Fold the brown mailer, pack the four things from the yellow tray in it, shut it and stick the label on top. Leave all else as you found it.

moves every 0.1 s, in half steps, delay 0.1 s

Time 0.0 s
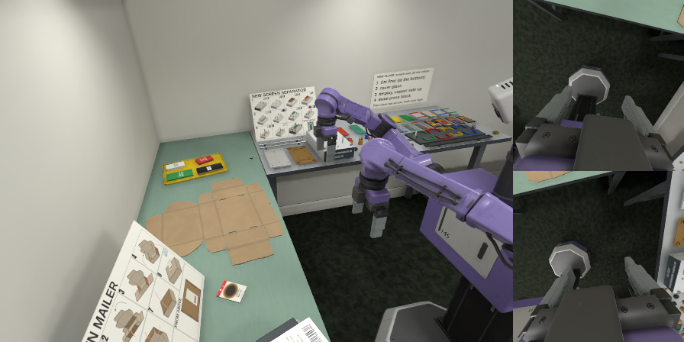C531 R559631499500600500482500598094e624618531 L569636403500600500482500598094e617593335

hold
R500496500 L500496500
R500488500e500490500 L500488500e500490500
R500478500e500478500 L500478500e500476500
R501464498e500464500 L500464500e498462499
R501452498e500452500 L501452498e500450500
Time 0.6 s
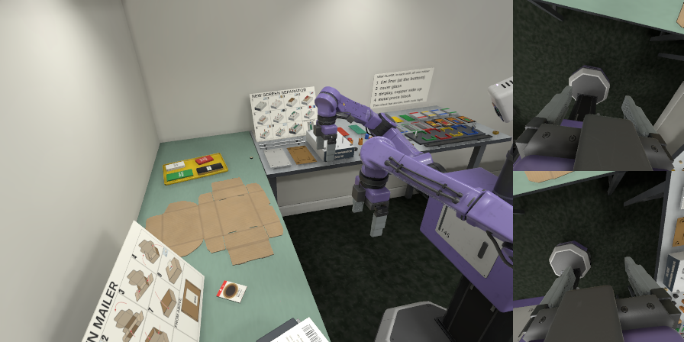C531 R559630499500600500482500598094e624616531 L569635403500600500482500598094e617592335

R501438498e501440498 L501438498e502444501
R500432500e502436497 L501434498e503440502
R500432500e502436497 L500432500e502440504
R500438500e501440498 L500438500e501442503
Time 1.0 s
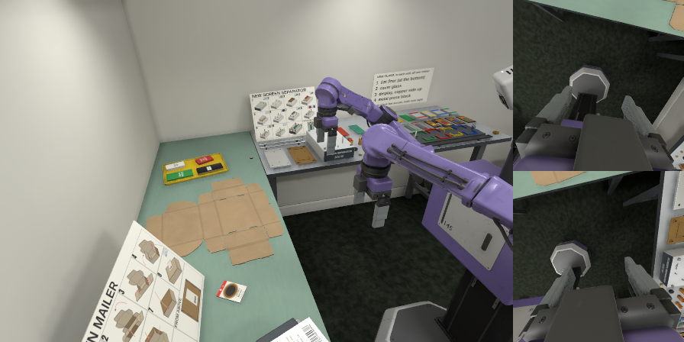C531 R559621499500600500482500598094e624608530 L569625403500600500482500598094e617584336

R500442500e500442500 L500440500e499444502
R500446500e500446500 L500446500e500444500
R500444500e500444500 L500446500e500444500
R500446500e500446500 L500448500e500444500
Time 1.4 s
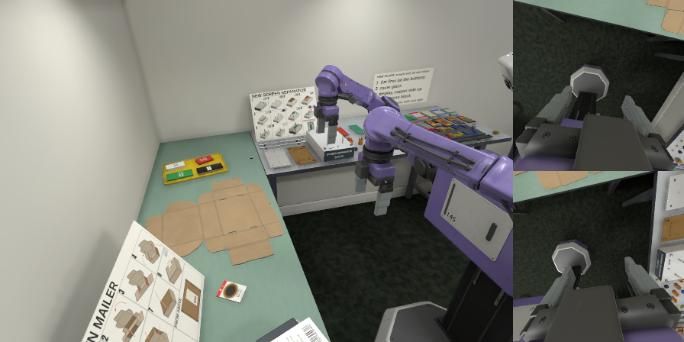C531 R559611499500600500482500598094e624598530 L569615403500600500482500598094e618575336

R500444500e500444500 L502444501e500444500
R500442500e500444500 L502442501e500444500
R500444500e500446500 L500444500e498444499
R500442500e500442500 L501442498e500442500
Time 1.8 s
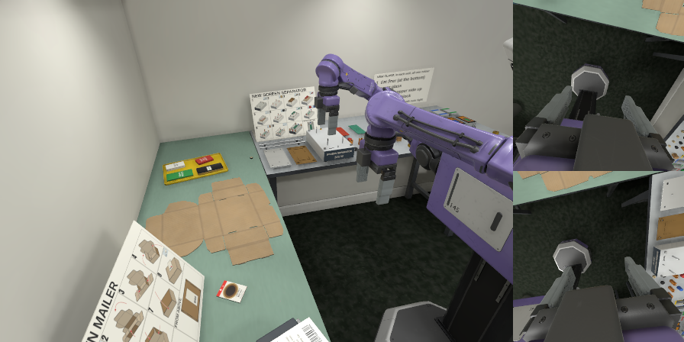C531 R559603499500600500482500598094e624589530 L569608403500600500482500598094e618566336

R501444498e502444501 L501444498e500444500
R501444498e502444501 L501444498e500444500
R500444500e500446500 L500444500e500444500
R500446500e500446500 L500446500e498444499
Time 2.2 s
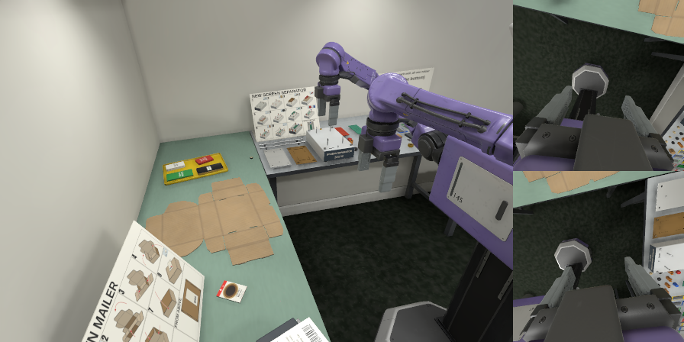C531 R559593499500600500482500598094e624580530 L569597403500600500482500598094e618557336

R500444500e500444500 L500444500e500444500
R500446500e500446500 L500446500e500444500
R500450500e501450503 L500450500e498446499
R500458500e500458504 L500460500e496450495
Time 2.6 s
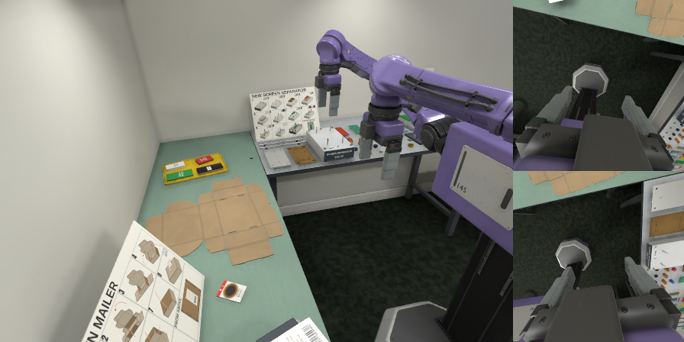C531 R559584499500600500482500598094e624571530 L569589403500600500482500598094e618548336

R500472500 L500472500e496466495
hold
hold
hold
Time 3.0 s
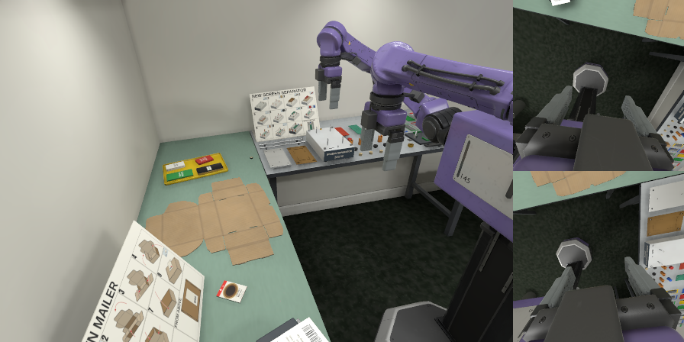C531 R559579499500600500482500598094e624566531 L569583403500600500482500598094e617541335

hold
hold
R503498499 B500500499
B500500493
B499500483
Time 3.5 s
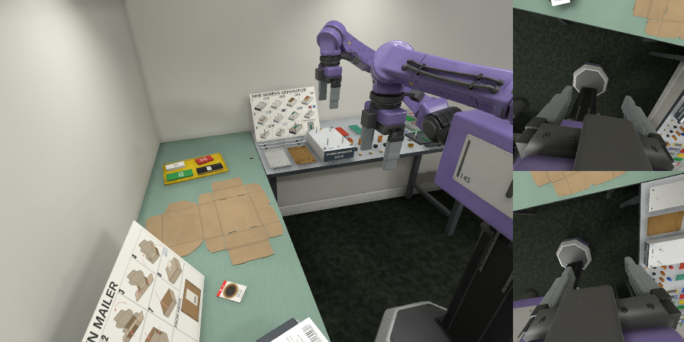C531 R559579499500600500482500598094e624566531 L569583403500600500482500598094e617541335

B498500472
B498500462
B498500453
B498500445
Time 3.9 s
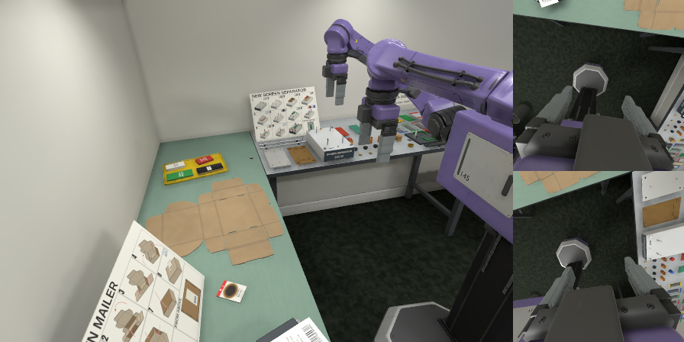C531 R568579510500600500491500600094e634566534 L569583413500600500491500600094e612541340

R499500502 L501500503 B497500439
B497500432
B496500427
B496500423
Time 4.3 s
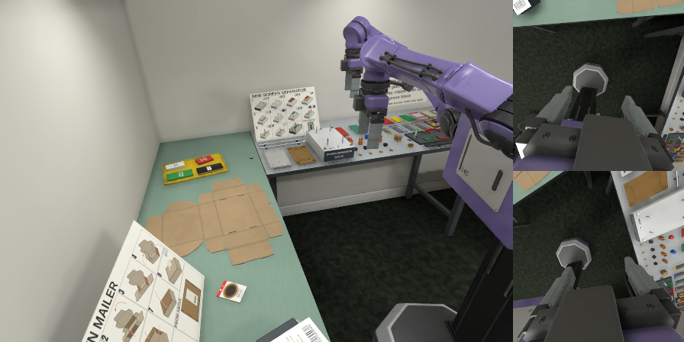C531 R587579526500600500508500600094e658566540 L572583430500600500507500600094e602541353

B496500421
B496500418
B496500418
B496500419
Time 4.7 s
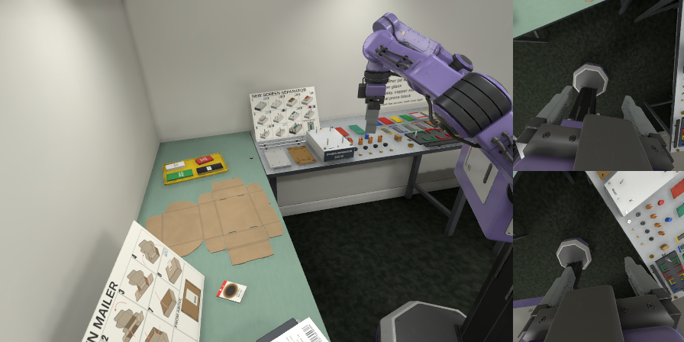C531 R623579545500600500534500594094e691566540 L584583457500600500533500594094e592541371

B496500422
B496500426
B496500431
B497500437
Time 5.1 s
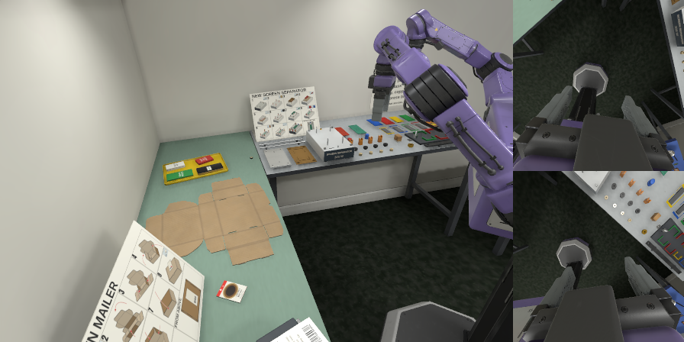C531 R657579554500600500554500584094e723566533 L599583476500600500554500584094e588541392

B497500444
B498500452
L497500498 B498500461
B499500471
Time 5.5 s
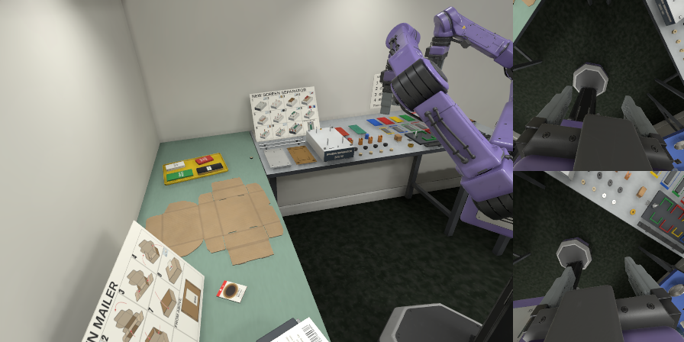C531 R679579555500600500566500575094e744566523 L610583487500600500566500575094e587541407

R497498498 B499500481
B499500491
L497500498 B502500498
B509500500
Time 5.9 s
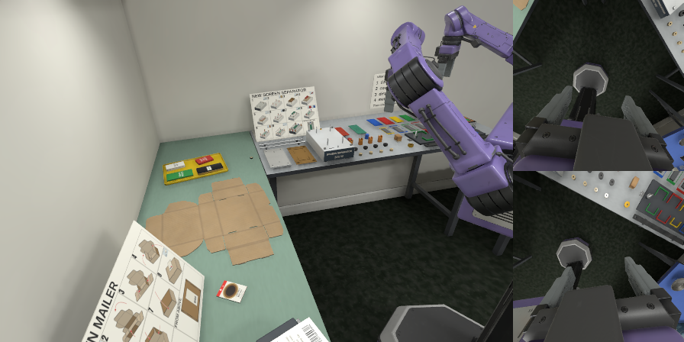C531 R689579554500600500571500571094e752566518 L616583491500600500570500571094e587541413

B518500501
R495502504 B527500501
B535500501
B542500501
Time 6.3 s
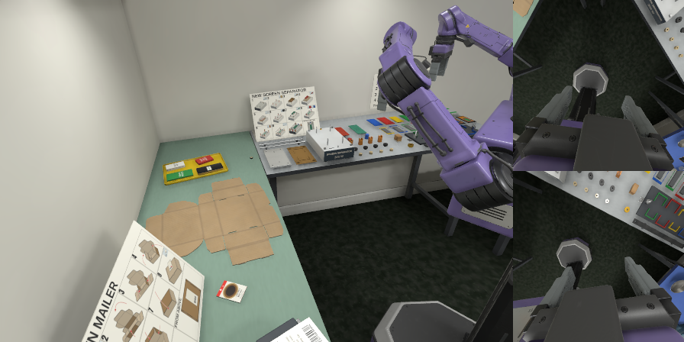C531 R683578560500600500571500571094e747565523 L610583496500600500570500571094e582541417

B548500501
B554500501
B560500500
B565500500
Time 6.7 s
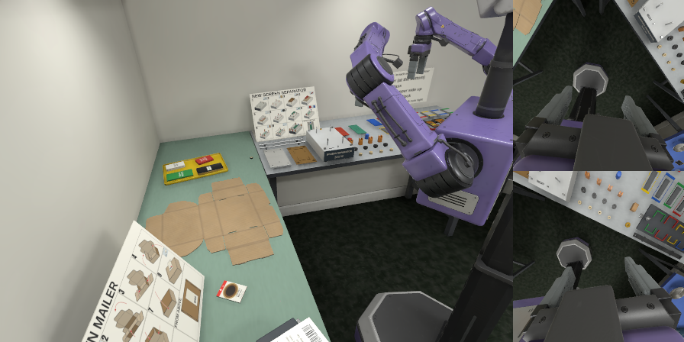C531 R668578575500600500571500571094e733565537 L594583512500600500570500571094e568541431

B568500500
B570500500
B571500499
B571500499
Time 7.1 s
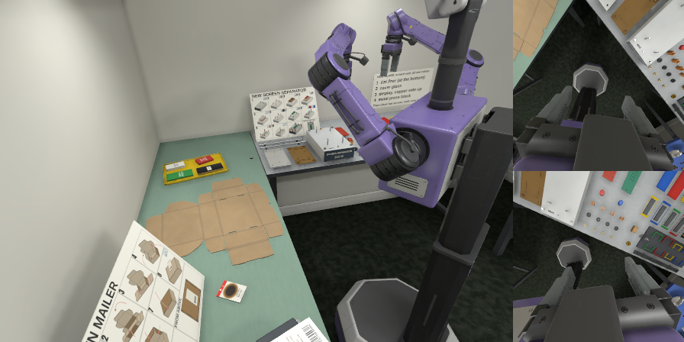C531 R649579594500600500571500571094e712565558 L576583530500600500570500571094e548541452

B571500499
B569500500
B566500500
B562500500
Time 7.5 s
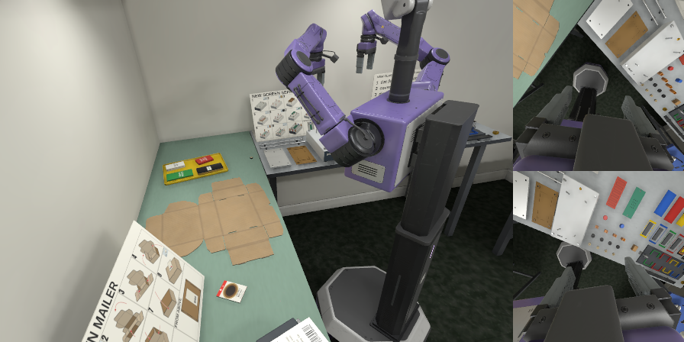C531 R625579618500600500571500571094e691565579 L552583555500600500571500571094e526541474

B558500499
B552500499
B545500500
B538500500
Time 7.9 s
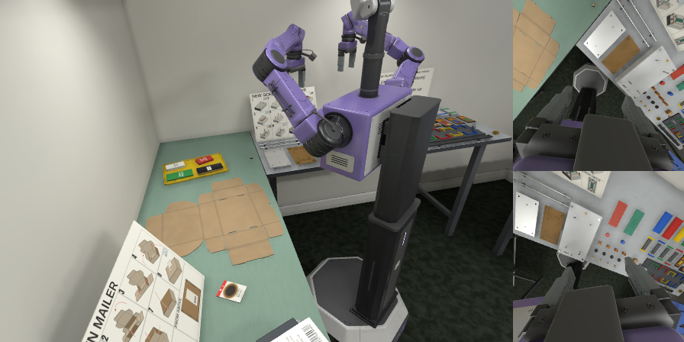C531 R608579635500600500571500571094e673565597 L535583572500600500571500571094e508541492

B531500500
B522500500
B514500500
hold
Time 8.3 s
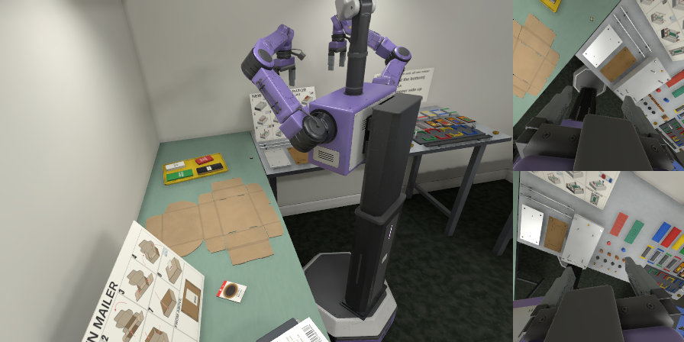C531 R599579644500600500571500571094e664565607 L526583580500600500571500571094e499541501

B501500504
B499500513
B499500524
L496500500 B499500534
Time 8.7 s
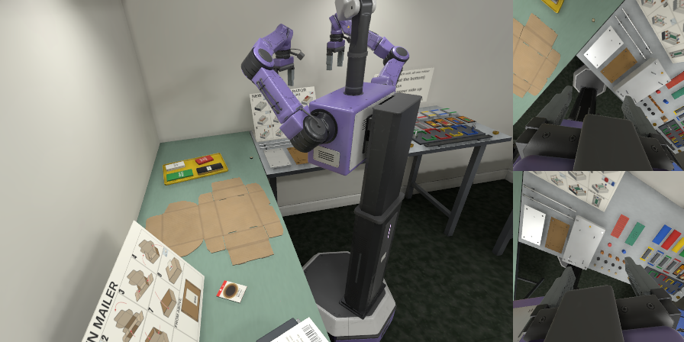C531 R596578643500600500569500572094e661565609 L524583579500600500569500573094e497541501

R493500500 L494500499 B498500543
L495500497 B498500551
B498500559
R499498497 B498500566
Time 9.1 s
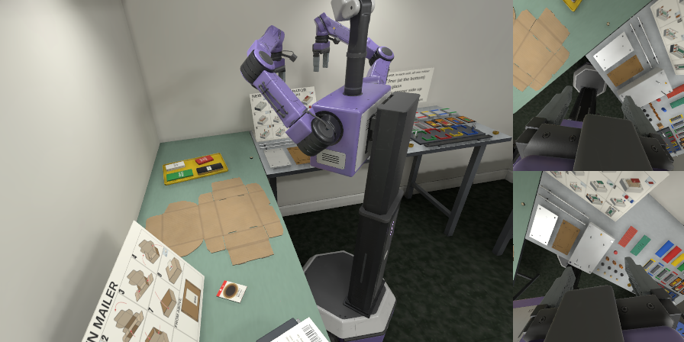C531 R579579643500600500560500580094e647565616 L515583570500600500560500580094e498541489

B498500571
R497500498 B498500575
B498500579
B497500581
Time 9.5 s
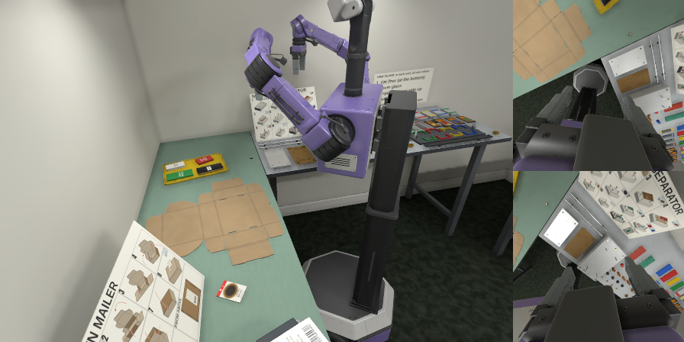C531 R546579635500600500540500592094e621565624 L501583549500600500540500592094e502541469

B497500582
B497500581
B498500579
B498500576
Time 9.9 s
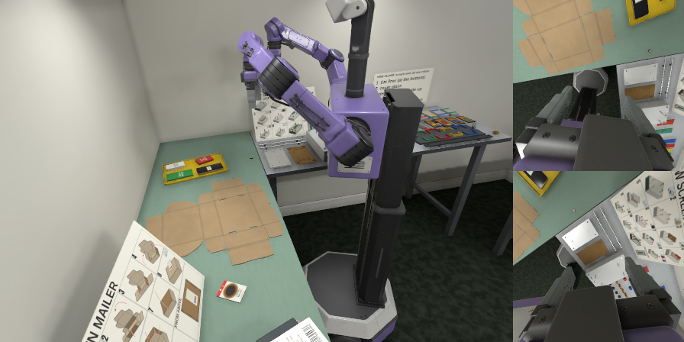C531 R515578619500600500516500599094e591565627 L492583525500600500516500599094e513541447

B498500572
B498500567
B498500561
B498500553
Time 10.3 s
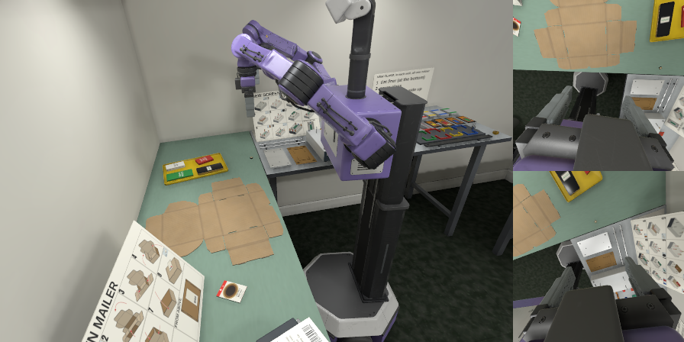C531 R491579600500600500495500600094e563565623 L489583503500600500495500600094e526541431

B498500544
R501500503 B499500535
L501500503 B499500526
R501500503 B499500517
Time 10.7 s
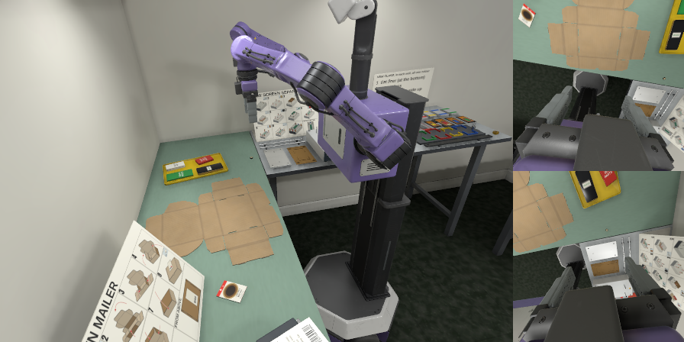C531 R480578586500600500483500599094e546565618 L489583490500600500483500598094e536541422

R502500504 L501500503
hold
hold
hold
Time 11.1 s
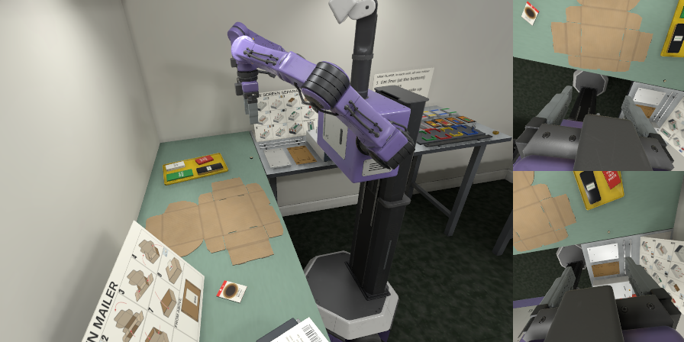C531 R478578584500600500481500598094e543565616 L490583488500600500481500598094e539541421

hold
hold
hold
hold
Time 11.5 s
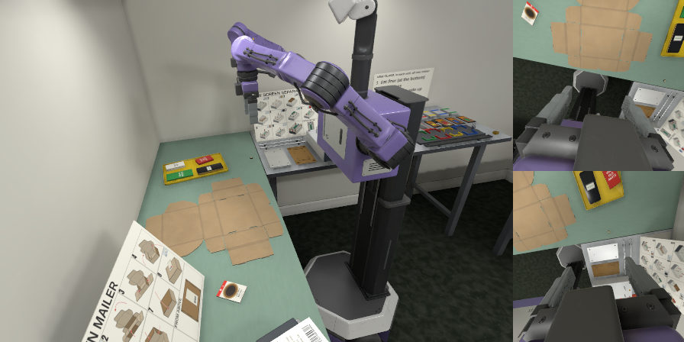C531 R478578584500600500481500598094e543565617 L490583488500600500481500598094e539541421

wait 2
L495506497499498502500
L484514491498496508500
L471524486495492513500
L459534478493490519500
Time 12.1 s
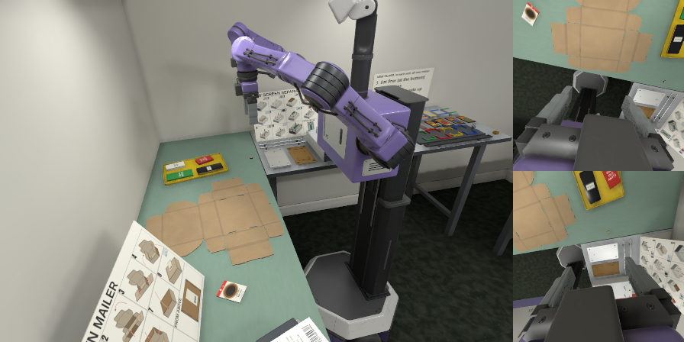C531 R478578584500600500481500598094e543565617 L489584488499600500480500598094e539541421

L448546474492488525500
L437556470491486534500
L427564466493486540500
L423568466494486545500
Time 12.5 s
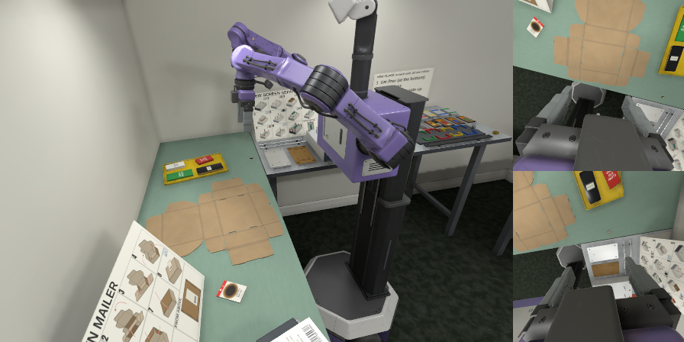C531 R478578584500600500481500598094e543565617 L483589485489599496475501597094e538543418

L420574469499488548500e492518470
L423578478505492551500e493520468
L429580491512498551500e494524464
L439576506521504552500e493528461
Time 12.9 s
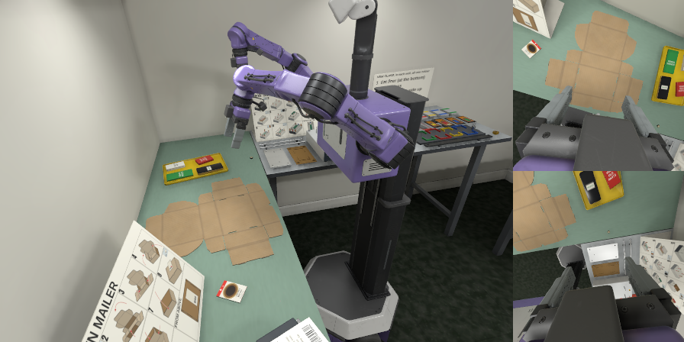C531 R478578584500600500481500598094e543565617 L470601479466593491467497594094e536546414

L448562525532510552500e495528458
L455534545547516551500e499526455
L460496567561520550500e503522455
L466452582575524546500e509518457
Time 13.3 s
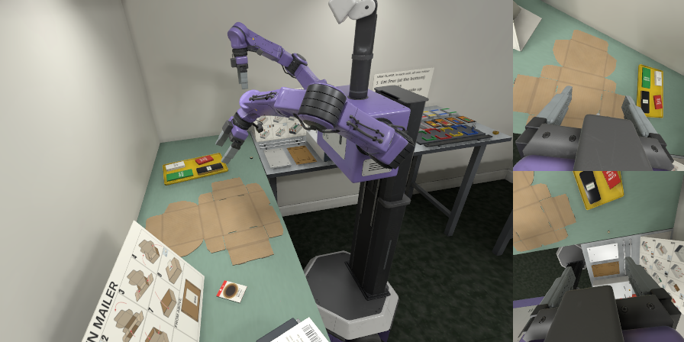C531 R478578584500600500481500598094e543565617 L459613481438578505474473593094e535550408

L477416591582530541500e513514459
L495392595583538533500e515512458
L521388591579548523500e514512460
L546400583570556511500e513514461
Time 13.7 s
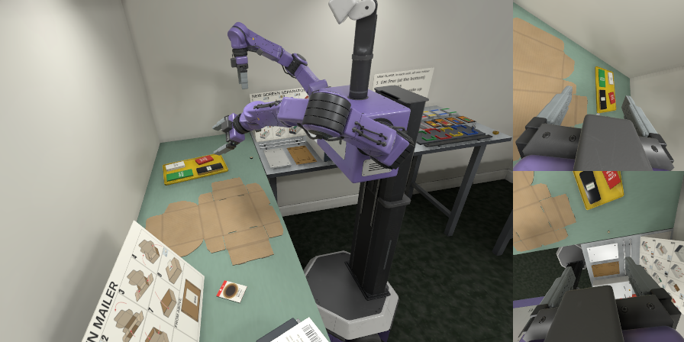C531 R478578584500600500481500598094e543565617 L454603495425551542498434575094e537553402

L571424572557564498500e512514463
L592452556543568486500e510516467
L608482538526570476500e509518468
L615512517508568467500e511516469
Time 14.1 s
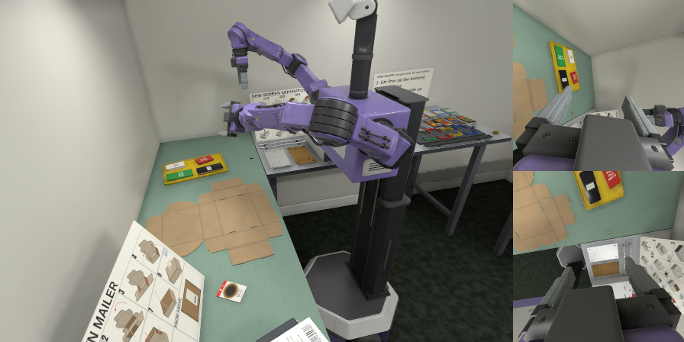C531 R478578584500600500481500598094e543565617 L463589507443528577519413545094e539554396

L614542491487564462500e512514472
L607572463470556457500e511516474
L597590438455544455500e510514476
L580602415442532457500e510514476
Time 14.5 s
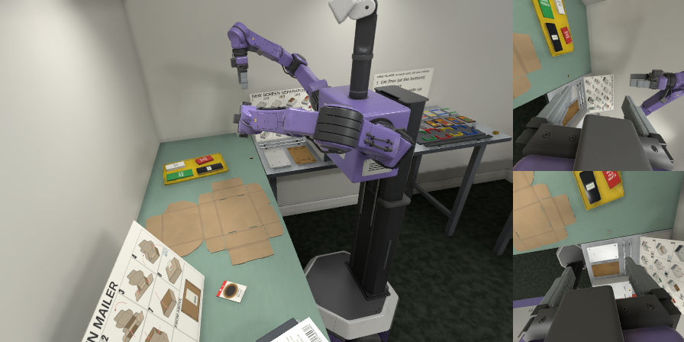C531 R478578584500600500481500598094e543565617 L481593508480536591516409539094e541557391

L563608393433520460500e510512478
L545608376425510465500e509512480
L527602363422500471500e510510483
L511590355423490478500e509510484
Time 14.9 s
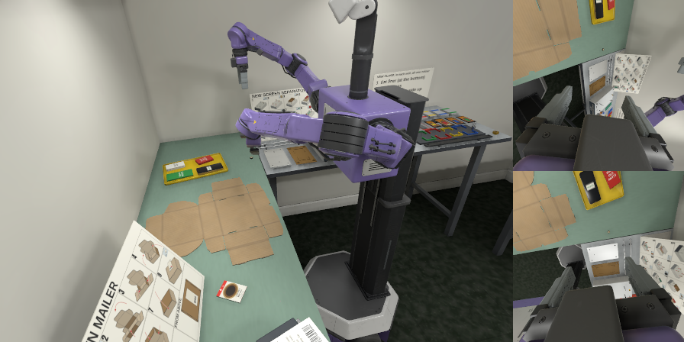C531 R478578584500600500481500598094e543565617 L493610493504565576504424565094e543559387

L497578355423482485500e508508486
L487564356426478491500e508508486
L482550362430476496500e506506490
L478538371437474500500e506506490
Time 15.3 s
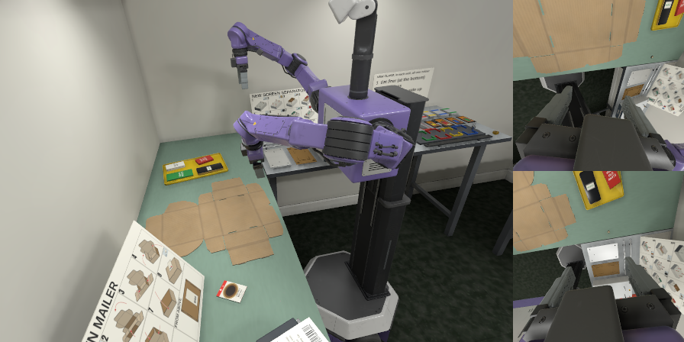C531 R478578584500600500481500598094e543565617 L494623471508589544492457590094e544561384

L477526385444474504500e507504492
L477516401452476507500e507502492
L480508416461480507500e505502496
L483502434471484506500e503502495
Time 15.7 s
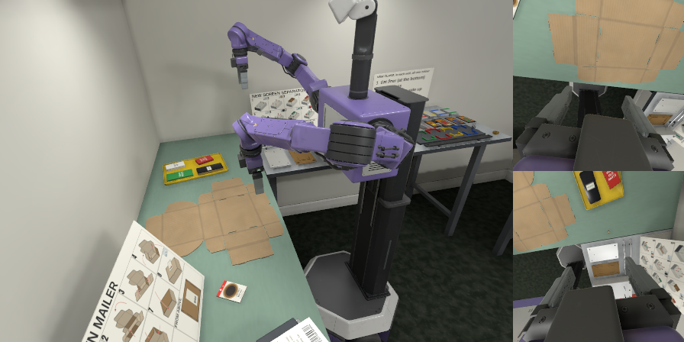C531 R478579584500600500481500598094e543565617 L491629452504599515479487597094e545562383

L488500453479488504500e502502497
L493500473
L496500486494498503500
hold
